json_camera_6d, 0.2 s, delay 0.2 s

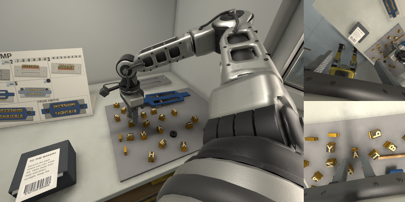R -74 64 535, 0 82 58, -50 -50 71, 33. L -271 -89 127, 0 82 58, 58 -47 67, 110. Base. Head -55 35. Camera 1276, 0 -82 -58
{"right": {"position": [-0.074, 0.064, 0.535], "rotation": [-0.868, 0.284, -0.407, -0.496, -0.503, 0.707], "gripper": 0.033}, "left": {"position": [-0.271, -0.089, 0.127], "rotation": [-0.815, -0.334, 0.473, 0.579, -0.471, 0.666], "gripper": 0.110}, "base": [0.000, 0.000, 0.000], "head": [-0.953, 0.615]}

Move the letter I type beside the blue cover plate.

{"right": {"position": [0.005, 0.059, 0.527], "rotation": [-0.514, 0.492, -0.703, -0.858, -0.300, 0.417], "gripper": 0.033}, "left": {"position": [-0.271, -0.089, 0.127], "rotation": [-0.815, -0.334, 0.473, 0.579, -0.471, 0.666], "gripper": 0.110}, "base": [0.000, 0.000, 0.000], "head": [-0.953, 0.615]}
